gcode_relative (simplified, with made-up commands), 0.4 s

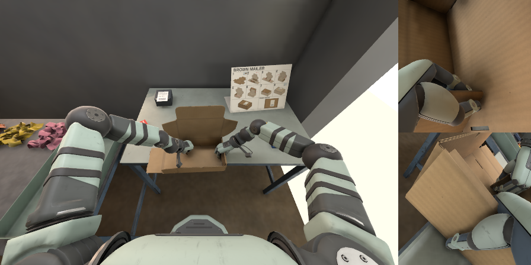R 475 -124 798, -4 3 -100, -7 100 3, 9, tips 11 26 107, 18 52 107, 2 44 98, -10 43 97. L 506 75 795, 17 22 -96, -55 83 10, 0, tips 14 -31 104, 16 -41 104, 5 -40 104, -11 -38 101. Base. Head 0 52. Camera 122 0 1465, 62 0 -79, 0 -100 0

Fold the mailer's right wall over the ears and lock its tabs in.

T1 G91 G1 X1.4 Y0.8 Z13.0 A0.4 B7.3 C-0.3 S0.0
T2 G91 G1 X0.8 Y-0.1 Z-0.5
